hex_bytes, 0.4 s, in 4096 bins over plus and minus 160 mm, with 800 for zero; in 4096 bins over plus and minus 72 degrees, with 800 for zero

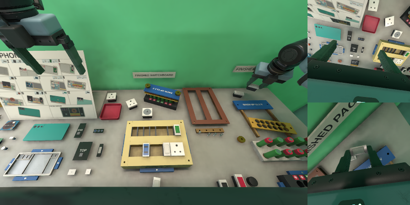R 509 362 420, 16 94 31, 89 -1 -45, 43. L -267 177 271, 0 100 -1, 100 0 0, 110. Base. Head 0 50. Camera 448, 0 77 64, 100 0 0

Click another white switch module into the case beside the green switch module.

4514CC6108F27FB56DB29800800800800800800000800800800800800
